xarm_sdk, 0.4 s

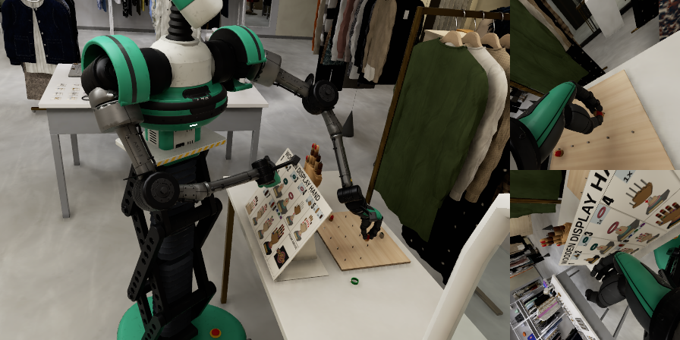R 125 291 276, -78 63 4, 25 37 -90, 28, tips 15 25 124, 21 69 125, 4 68 125, -12 69 122, -28 71 109. L 458 484 73, 2 8 -100, -35 -93 -8, 6, tips 15 -34 124, 24 -54 125, 6 -58 125, -10 -42 56, -22 -42 51. Base. Camera 909 -697 937, -57 67 -48, 72 69 10
right.set_servo_cartesian([125.0, 290.7, 275.7, -87.2, -26.3, 49.7])
right.set_gripper_position(248)
right.move_thumb(15.0, 25.3, 124.3)
right.move_index(21.0, 68.5, 125.4)
right.move_middle(4.1, 68.1, 124.9)
right.move_ring(-12.4, 68.6, 121.7)
right.move_little(-27.6, 70.9, 109.2)
left.set_servo_cartesian([457.6, 483.8, 73.0, -175.2, 0.3, -20.7])
left.set_gripper_position(57)
left.move_thumb(15.2, -34.3, 124.1)
left.move_index(23.5, -53.9, 125.1)
left.move_middle(6.0, -57.7, 125.3)
left.move_ring(-9.8, -41.8, 56.3)
left.move_little(-21.7, -41.5, 50.9)
base.move(0.0, 0.0, 0.0)

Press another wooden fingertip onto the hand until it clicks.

right.set_servo_cartesian([124.6, 290.3, 275.6, -87.2, -26.3, 49.7])
right.set_gripper_position(250)
right.move_thumb(15.0, 25.1, 124.3)
right.move_middle(4.1, 68.3, 125.3)
right.move_ring(-12.5, 68.6, 121.8)
right.move_little(-27.6, 71.3, 109.2)
left.set_servo_cartesian([378.7, 503.6, 125.6, -176.2, 0.4, -38.3])
left.set_gripper_position(0)
left.move_thumb(16.2, -46.7, 120.1)
left.move_index(22.5, -49.2, 123.3)
left.move_middle(6.0, -49.7, 121.3)
left.move_ring(-9.8, -43.6, 55.5)
left.move_little(-21.4, -41.6, 50.7)
